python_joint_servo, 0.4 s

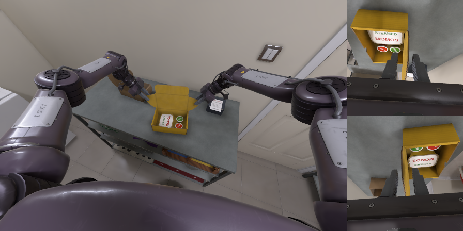R joints 94 16 -124 53 -33 46 58, 655 -47 185, 0 57 -82, -100 -2 -1, 26. L joints 87 33 -107 38 -67 47 14, 641 265 185, 4 -57 -82, 100 4 2, 26. Torso joints 858. Base. Head 9 53. Camera 131 13 711, 59 10 -80, 16 -99 0
right.servo_j([1.646, 0.281, -2.161, 0.917, -0.579, 0.797, 1.007])
right.gripper.move(0.026)
left.servo_j([1.525, 0.568, -1.863, 0.664, -1.170, 0.813, 0.249])
left.gripper.move(0.026)
torso.move(0.858)
base.move(0.000, 0.000, 0.000)
head.move(0.163, 0.921)

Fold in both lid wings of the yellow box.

right.servo_j([1.601, 0.331, -2.075, 1.024, -0.584, 0.605, 1.101])
right.gripper.move(0.020)
left.servo_j([1.410, 0.702, -1.627, 0.885, -1.105, 0.571, 0.423])
left.gripper.move(0.023)
